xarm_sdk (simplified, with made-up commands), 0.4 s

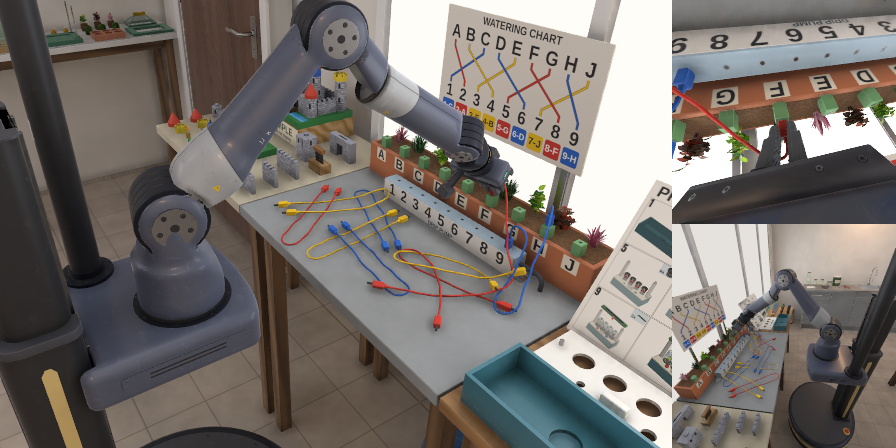R 729 -71 954, 67 17 -72, -24 97 0, 12. Base. Camera -159 -787 1532, 48 70 -53, 83 -55 1
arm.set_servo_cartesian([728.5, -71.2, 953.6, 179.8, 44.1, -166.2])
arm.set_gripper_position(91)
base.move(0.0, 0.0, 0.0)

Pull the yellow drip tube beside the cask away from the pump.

arm.set_servo_cartesian([727.9, -71.5, 952.4, 179.9, 43.5, -166.1])
arm.set_gripper_position(199)
base.move(0.1, 0.0, 0.0)
